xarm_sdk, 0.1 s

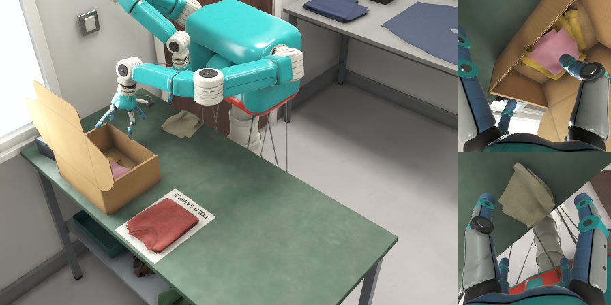R 225 -100 149, 0 1 -100, -100 -9 0, 126, tips 0 -73 123, 73 0 123, 0 73 123, -73 0 123. L 535 -53 180, 31 -5 -95, -3 100 -6, 89, tips 0 52 123, 96 0 108, 0 -51 123, -96 0 108. Base. Camera 1192 1290 1257, -50 -58 -64, -74 67 -3
right.set_servo_cartesian([225.3, -100.0, 149.2, -179.8, 0.4, -84.8])
right.set_gripper_position(850)
right.move_thumb(0.0, -72.7, 123.4)
right.move_index(72.7, 0.0, 122.9)
right.move_middle(0.0, 72.6, 122.9)
right.move_ring(-73.1, 0.0, 123.1)
left.set_servo_cartesian([534.7, -53.3, 179.8, -176.5, 18.1, -177.3])
left.set_gripper_position(602)
left.move_thumb(0.0, 51.5, 123.1)
left.move_index(95.9, 0.0, 108.4)
left.move_middle(0.0, -51.3, 122.9)
left.move_ring(-96.3, 0.0, 108.3)
base.move(0.0, 0.0, 0.0)

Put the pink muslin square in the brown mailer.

right.set_servo_cartesian([225.3, -99.9, 149.5, -179.8, 0.4, -84.8])
right.move_thumb(0.0, -72.6, 123.4)
right.move_index(72.4, 0.0, 122.7)
right.move_middle(0.0, 73.0, 122.4)
right.move_ring(-72.4, 0.0, 122.6)
left.set_servo_cartesian([537.1, -47.9, 173.3, -176.6, 15.9, -176.8])
left.set_gripper_position(603)
left.move_thumb(0.0, 51.4, 123.0)
left.move_index(96.2, 0.0, 108.2)
left.move_middle(0.0, -51.6, 122.9)
left.move_ring(-96.6, 0.0, 108.0)
base.move(0.2, 0.0, 0.0)
